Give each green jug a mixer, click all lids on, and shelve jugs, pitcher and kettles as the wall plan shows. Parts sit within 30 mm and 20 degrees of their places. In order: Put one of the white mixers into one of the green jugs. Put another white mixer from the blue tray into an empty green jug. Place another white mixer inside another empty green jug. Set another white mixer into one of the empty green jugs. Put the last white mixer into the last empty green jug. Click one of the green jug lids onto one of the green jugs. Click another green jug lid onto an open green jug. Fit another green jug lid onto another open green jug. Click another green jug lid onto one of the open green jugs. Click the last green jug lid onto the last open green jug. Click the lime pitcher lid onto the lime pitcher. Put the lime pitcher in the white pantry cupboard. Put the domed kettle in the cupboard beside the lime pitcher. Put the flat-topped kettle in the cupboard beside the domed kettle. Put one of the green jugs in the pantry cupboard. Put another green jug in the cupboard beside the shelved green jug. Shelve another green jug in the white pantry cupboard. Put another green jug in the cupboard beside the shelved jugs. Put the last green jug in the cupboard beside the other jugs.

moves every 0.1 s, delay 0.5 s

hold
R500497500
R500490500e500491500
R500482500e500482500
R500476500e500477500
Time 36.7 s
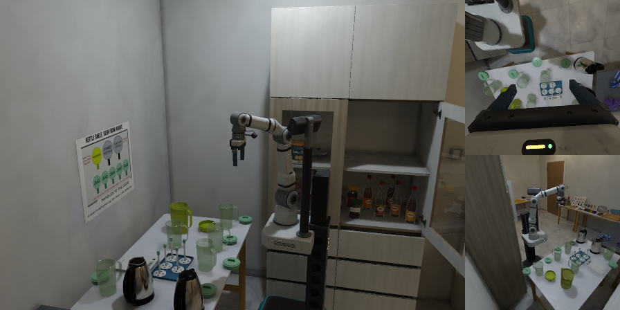C516 R503646740500600499467500406110e569622798

R500475500e499478499
R500477500e500478500
R500484500e502478502
hold
R500498500
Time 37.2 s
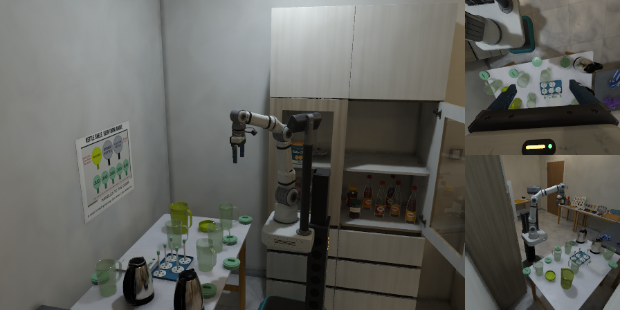C516 R503641740500600499467499406110e568618797

hold
R500499500
hold
R500500501500500500460
R496504501500499500460
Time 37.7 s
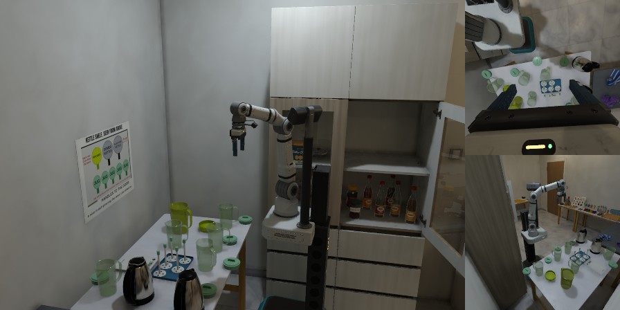C516 R503633740500600499467500406110e569608798

R490511503500499499460
R482521506501498499460
R475530508501497499460
R470537509501496499460
R468541511501496499463
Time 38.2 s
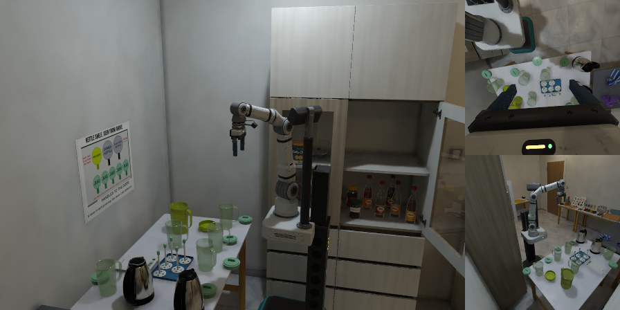C516 R503633740500600499467499406110e569608798

R467542511500495499500
R467542511500495499500
R467541512501496499500
R466542512501496499500
R467542511500495499500
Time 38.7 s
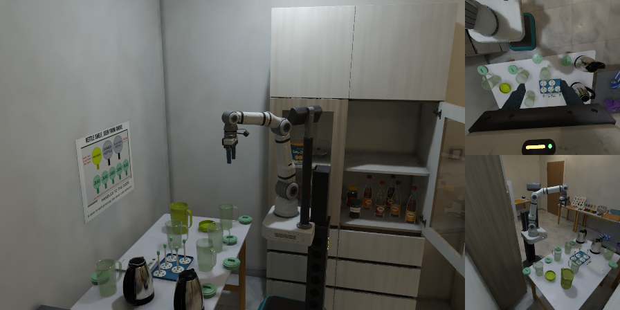C516 R492647743502600501472501404067e565609797

R467542511500495499500
R467542512500496500500
R467542512500496500500
R468542512500495500500
R468542512500495500500
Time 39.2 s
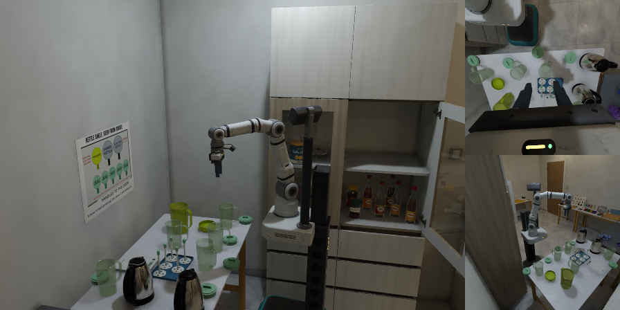C516 R474669749505600501479502402044e556611793

R468542512500496500500
R468542512500496500500
R468542512500495500500
R468543512500495501500
R468543512499496501500
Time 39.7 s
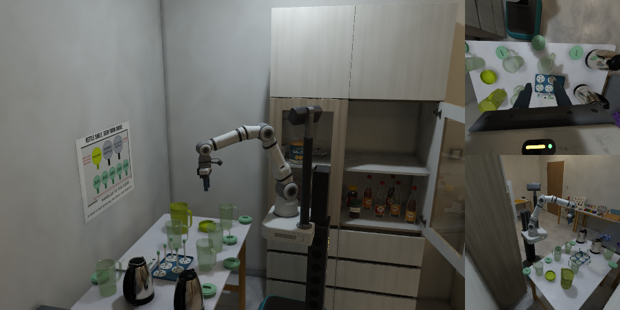C516 R457691756506600502488502401044e541616790

R469543512499496501500
R469543513500495501500
R469543512500495501500
R468543512499496501500
R469543513499496501500
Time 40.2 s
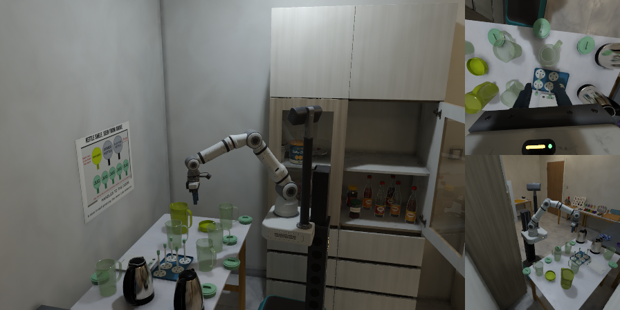C516 R441714762506600502496502400044e524625788

R469544513500495502500
R469544513500495502500
R469544513499495502500
R470543513499496502500
R472540512499496502500
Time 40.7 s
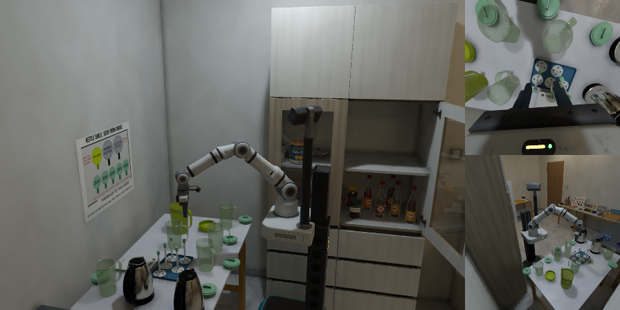C516 R424736769505600501504501400044e507639788

R476535510500496502500
R483525507500497502500
R490515504
R495505502
R499502501500500501500
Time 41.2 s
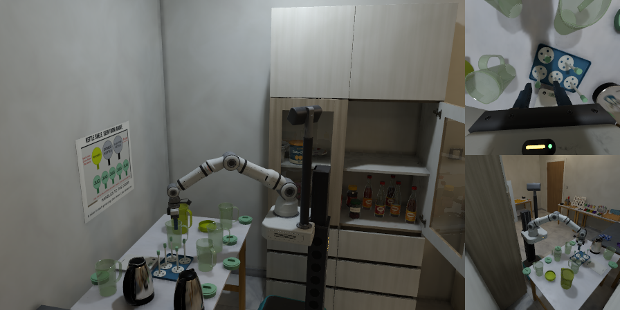C516 R410757775503600500511500401044e492659790

hold
hold
hold
R500500500
R500505500
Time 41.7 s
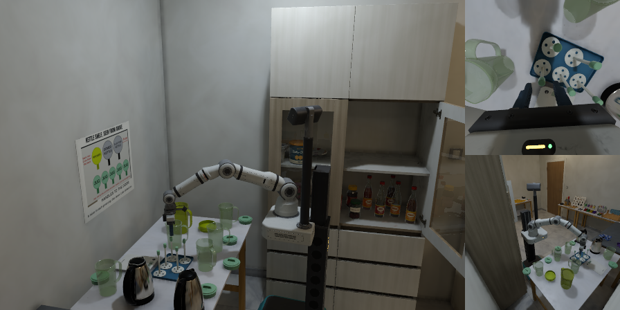C516 R402769779501600500515500401044e486671791

R500511500
R499520500
R498526501
R499524501
R499516500
R500507500
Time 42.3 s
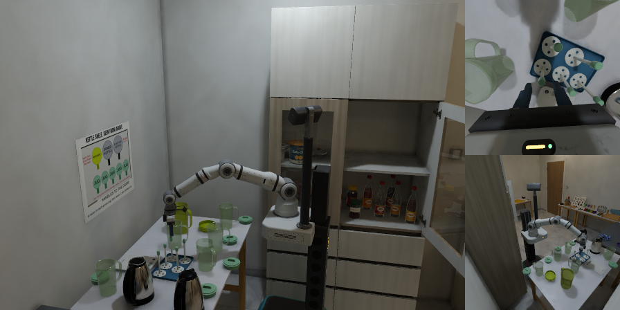C516 R402770779500600500515500401044e486671791

hold
hold
R500500500500500500460
R500500500500500500460
R500500500500500500460
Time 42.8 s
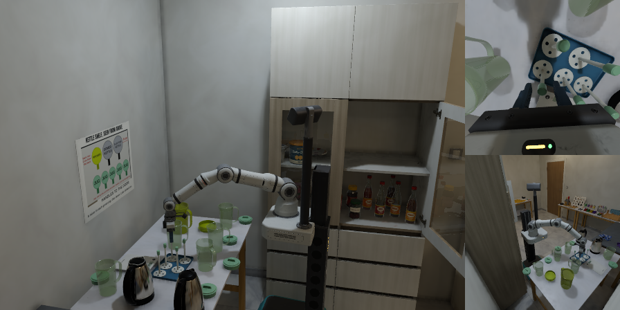C516 R402780779500600500515500401044e483678791

hold
R500500500500500500466
hold
hold
hold
hold
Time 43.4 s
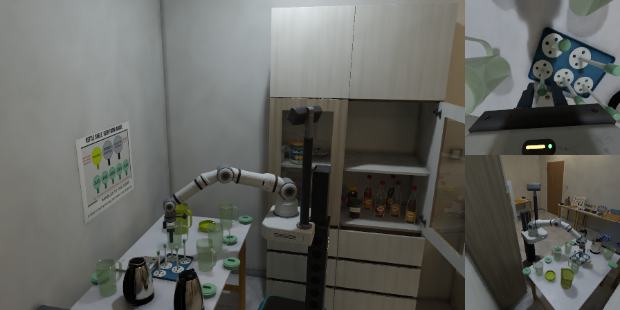C516 R401781779500600500515500401034e483678791

hold
R501493500
R501485500
R502471501
R504461504500501500500
R512455511500503500500
R520455518500505500500
R527457524500507500500
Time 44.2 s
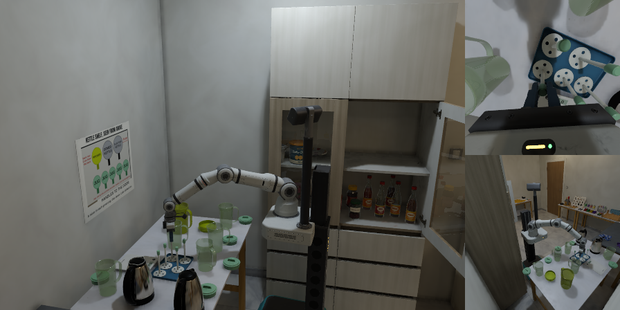C516 R401781779500600500515500401017e483678791

R531460526500507500500
R532463528500508499500
R532464530500508499500
R533468532500508499500
R533471535500508500500
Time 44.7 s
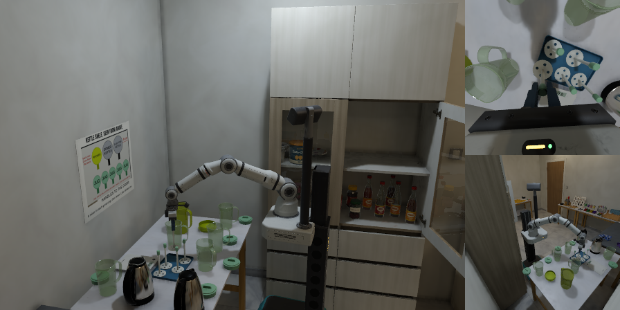C516 R406761783500600500512500401017e490662794

R532476539500509500500
R532481542500510499500
R531486544500510499500
R530489545500509500500
R530491546501509500500
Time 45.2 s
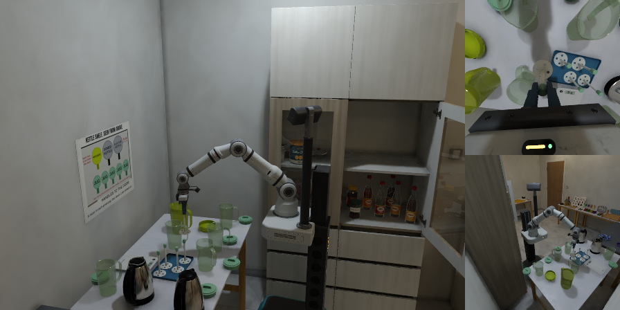C516 R422742798500600500498500400017e505639802

R529493547501510499500
R529495547500510499500
R528496547500510500500
R529496547500510500500
R529497547501510500500
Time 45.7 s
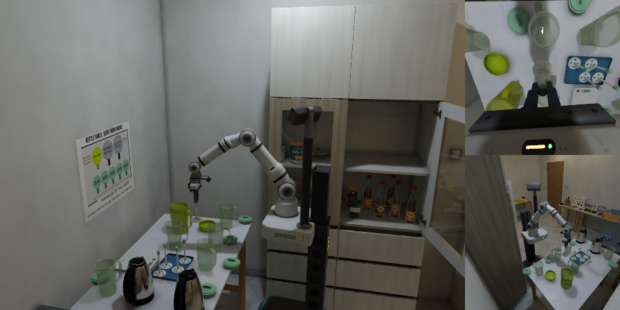C516 R438733819500600499481499402017e519627812

R529498547501510500500
R530499547500510499500
R530501547500511499500
R530503547501511500500
R530505546501510500500
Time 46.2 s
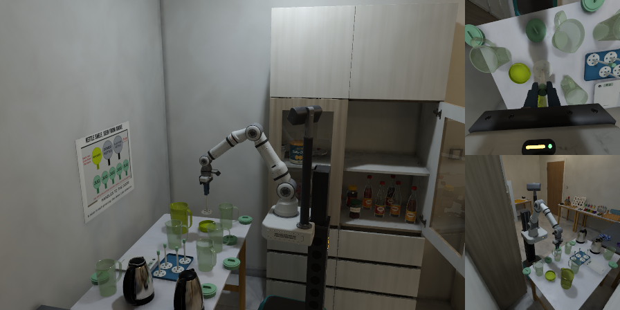C516 R453730844500600499464499407017e529621821

R530507545500510500500
R528509542500509500500
R524510537500508500500
R518507526501506499500
R511505516501504499500
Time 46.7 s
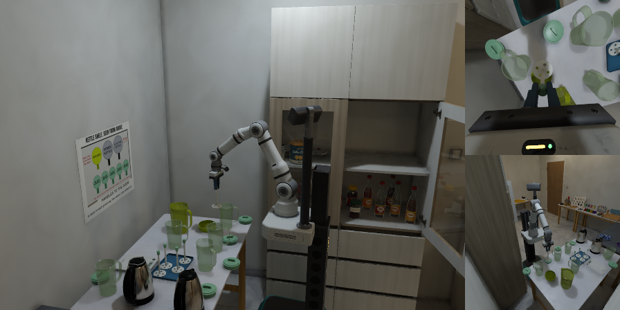C516 R467730866500600499449500414017e537620830

R505502508
hold
hold
R500500499
hold
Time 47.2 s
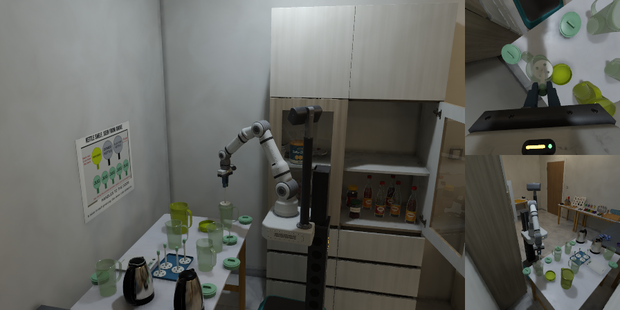C516 R482735888500600499435500424017e540621839

hold
R500506500
R500514500
R499528501
R499539501
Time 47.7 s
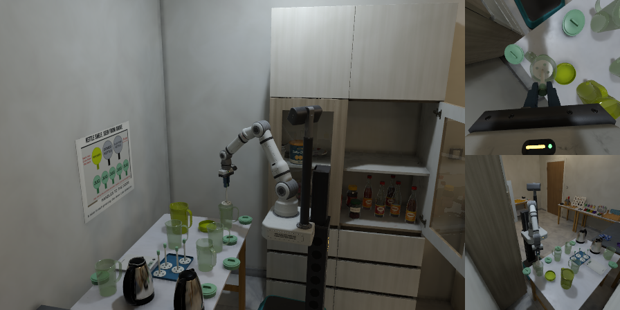C516 R483735890500600500434500425017e540621840

R498549500
R498553500
R498555500500500501500
R498553501
R499546501
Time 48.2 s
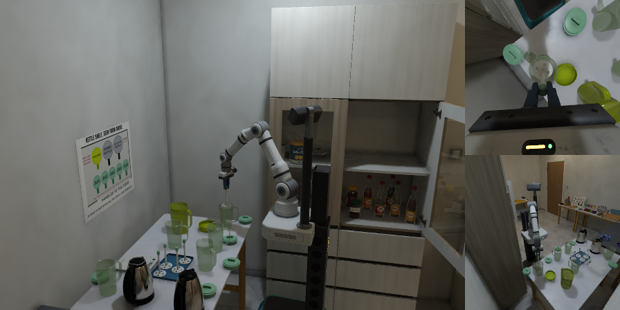C516 R483741890500600500434500425017e537623842

R499536500
R500525500
R500515500500500500517
R500507500
hold
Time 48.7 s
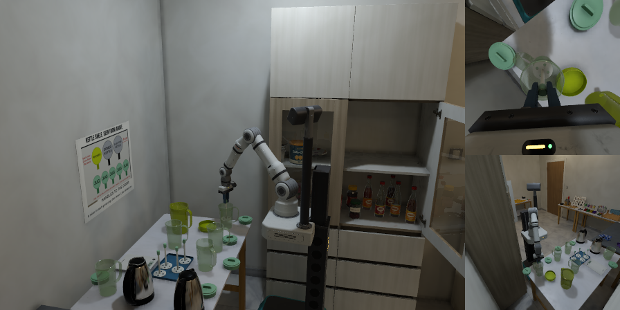C516 R482766891500600500434500425017e526636852

hold
hold
hold
R500494500
R500486500
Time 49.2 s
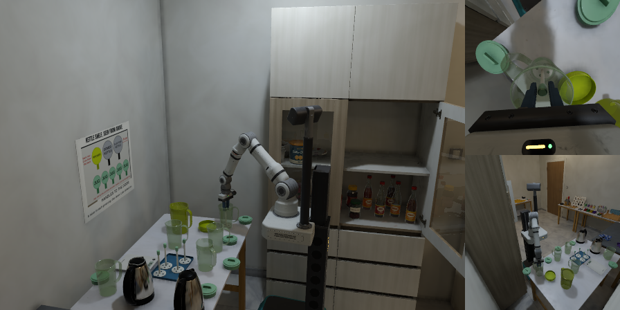C516 R482781891500600500434500425028e520643857

R501472500
R500463498500500500510
R494460487500497500500
R487466474499494499500
R480480461498491499500
R476493454498489499500
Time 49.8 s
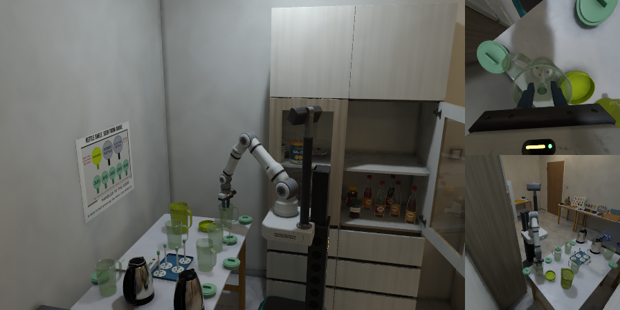C516 R482780891500600500434500425034e521642856

R475500451498488500500
R475501451499488500500
R476501451499489500500
R475501451499489500500
R475500451498489500500
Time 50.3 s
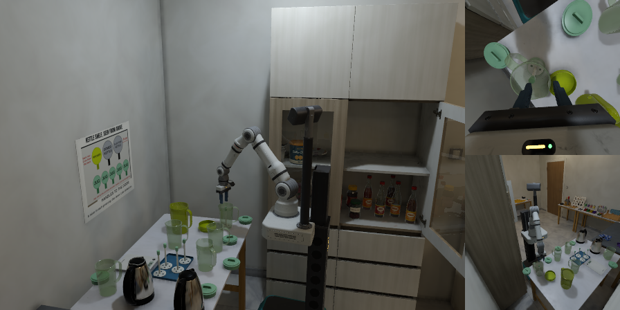C516 R479762884500600499438500422044e526632845

R476500451498488500500
R476500451499488500500
R476501451499489500500
R475501451499489500500
R476501451500489500500
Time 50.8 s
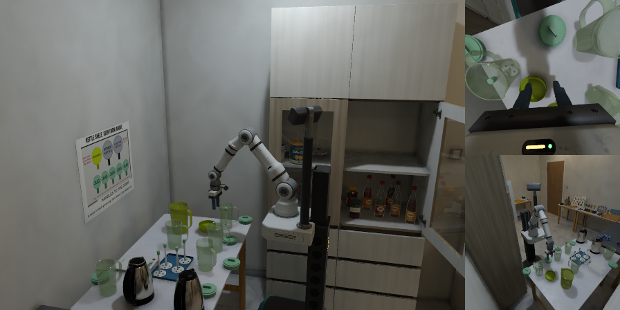C516 R464762856502600498457499410044e519632832

R476500451500489501500
R476500451500489501500
R477501451499489501500
R477502450500489501500
R477501450500489501500
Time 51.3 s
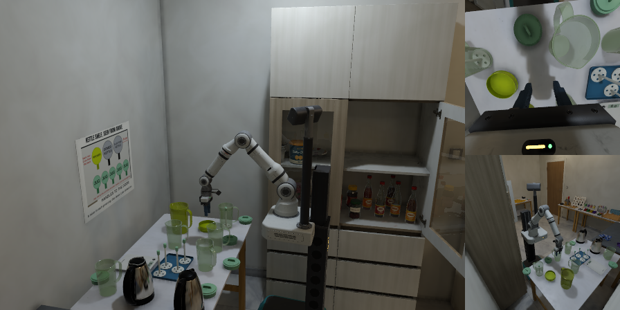C516 R453762833503600496474497403044e511634819

R477501450500489501500
R476503451500489501500
R476506452500490501500
R478509456500491501500
R480511462501492502500
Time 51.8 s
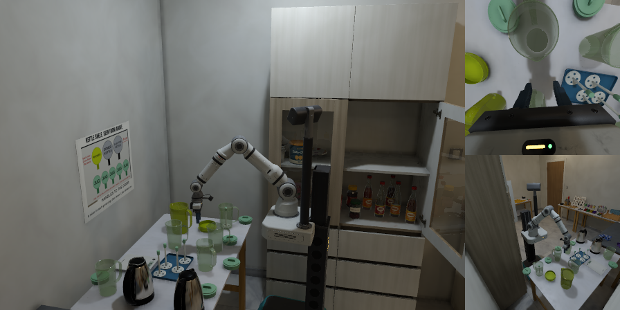C516 R440763807502600497494497400044e505639806

R485510474501494502500
R490507484501496501500
R496503493
R499501498
hold
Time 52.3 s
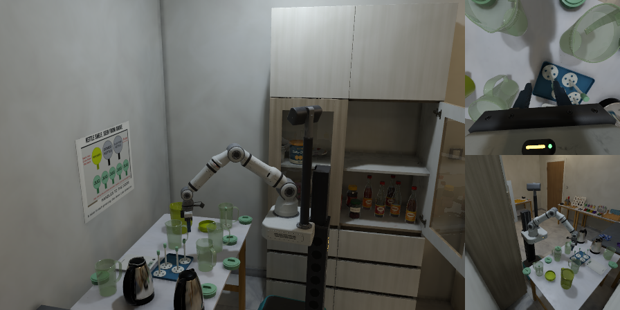C516 R427765780502600499515498401044e499648792

hold
hold
R500505500
R499511501
R498521501
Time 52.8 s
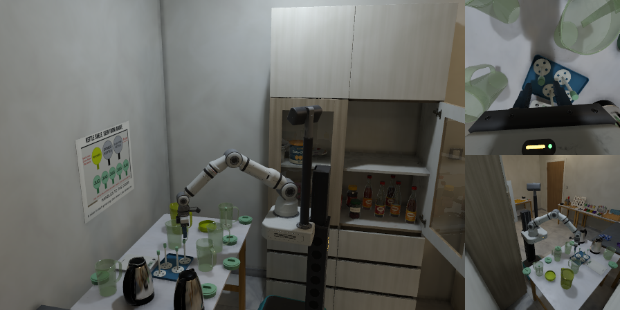C516 R422769772500600500521500402044e496654787

R498526501
R499524501
R499516501
R500508501
R500503500
hold
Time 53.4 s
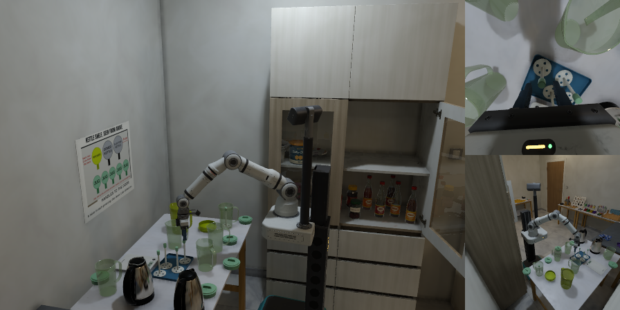C516 R422775772500600500521500402044e494656787

R500500500500500500460
R501500500500500500460
R500499500500500500460
R500499500500500500460
hold
hold
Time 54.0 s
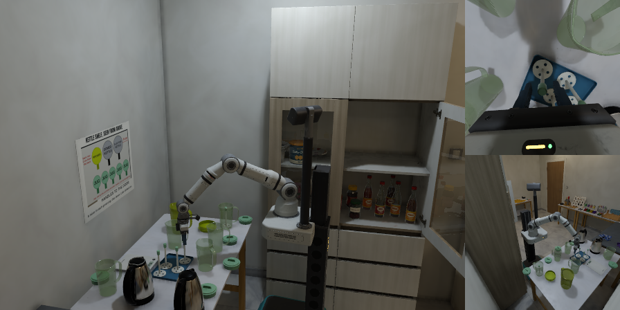C516 R421781772500600500521500402044e491661787

hold
hold
hold
hold
R500493500
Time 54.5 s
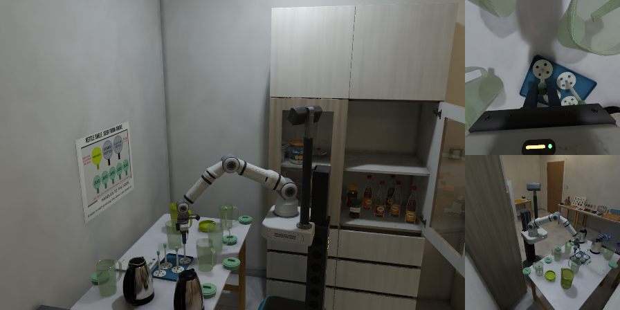C516 R421781772500600500521500402017e491661787

R501485500
R502470501
R505458504
R512452511500502500500
R521452517500503500500
R527454522500504500500
R530456524500505500500
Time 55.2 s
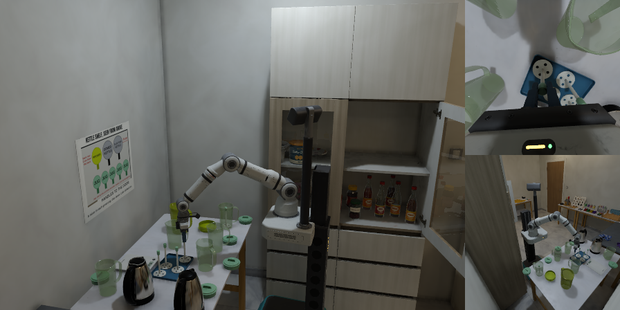C516 R422777772500600500521500402017e492659787

R531458525500505499500
R531458526500505499500
R534461527500505499500
R537466528500505500500
R541477530500506500500
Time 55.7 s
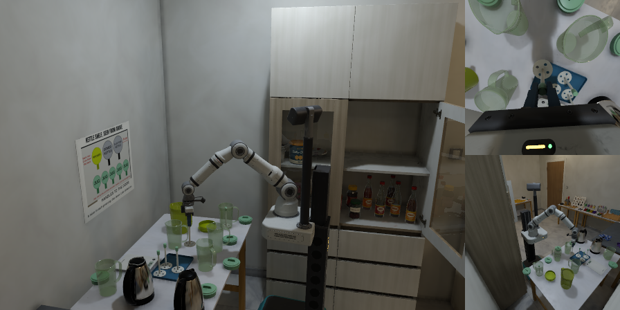C516 R429755778499600500518500402017e504641792

R544489532501506499500
R543502531501505499500
R538509527500505499500
R528510519500504500500
R517506512
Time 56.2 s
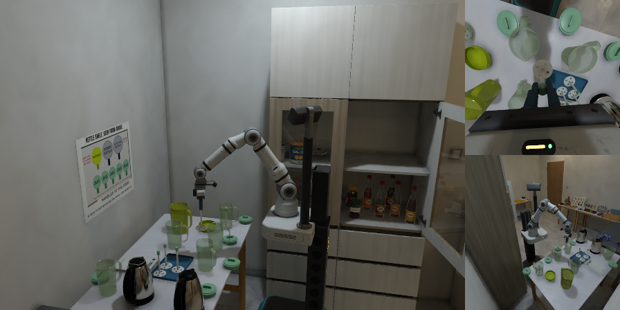C516 R448733793499600499508499400017e524624800

R508503506
hold
hold
hold
R500506499
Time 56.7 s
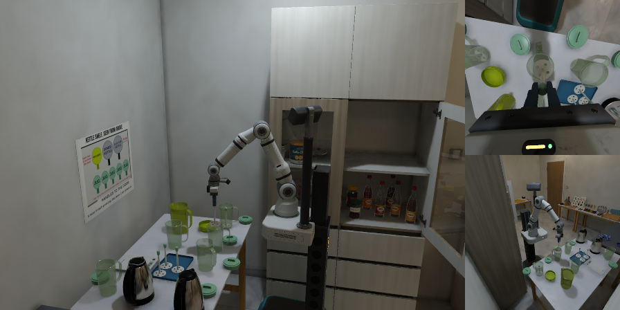C516 R466735806500600500499500400017e538616806

R500514500
R499528500
R498539500
R498549500
R498553500
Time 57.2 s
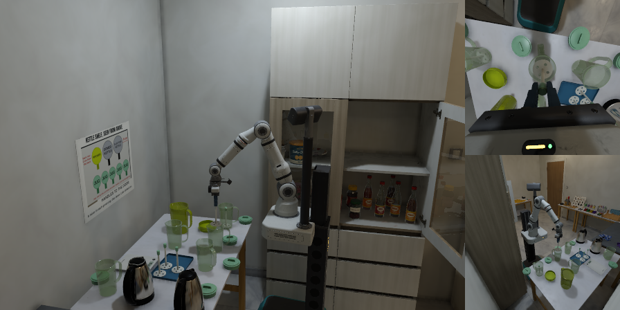C516 R468736808500600500499500400017e539615806

R498555501
R498553501
R499545500
R499536500
R500524500
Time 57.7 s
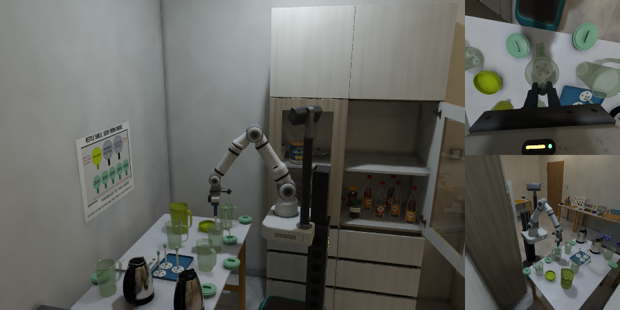C516 R467754808500600500499500400017e528621806

R500516500500500500517
R500507500
hold
hold
hold
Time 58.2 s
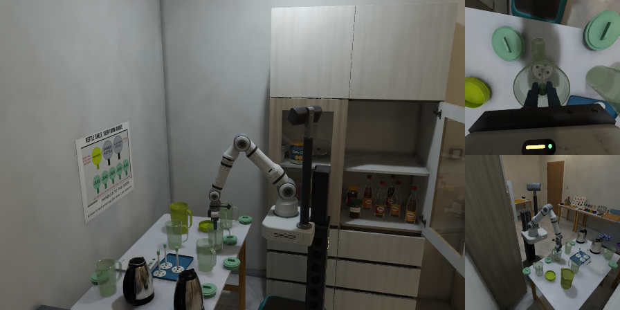C516 R466778808500600500499500400017e510634807

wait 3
R500494500
R500486500
R500472500
R499461498500500500510
R490460487499498500500
